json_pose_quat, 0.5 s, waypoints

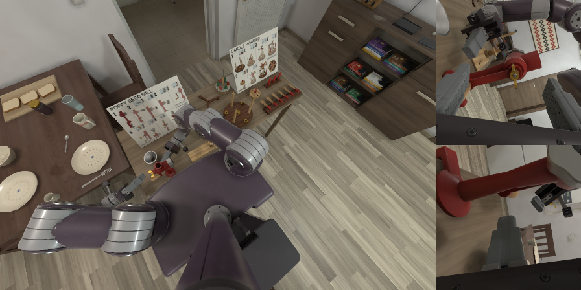R 351 114 70, -39 90 -20, 1 22 98, 0. L 303 239 146, 16 -99 -1, -47 -9 88, 94. Base. Camera -10 -28 911, 30 -20 -93, -56 -83 0
{"right": {"position": [0.351, 0.114, 0.070], "rotation": [0.159, 0.124, -0.765, -0.611], "gripper": 0.000}, "left": {"position": [0.303, 0.239, 0.146], "rotation": [0.665, 0.702, -0.121, 0.225], "gripper": 0.094}, "base": [0.000, 0.000, 0.000]}

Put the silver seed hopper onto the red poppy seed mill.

{"right": {"position": [0.359, 0.104, 0.074], "rotation": [0.160, 0.125, -0.765, -0.611]}, "left": {"position": [0.330, 0.226, 0.136], "rotation": [0.570, 0.771, 0.103, 0.265], "gripper": 0.093}, "base": [0.001, 0.000, 0.000]}
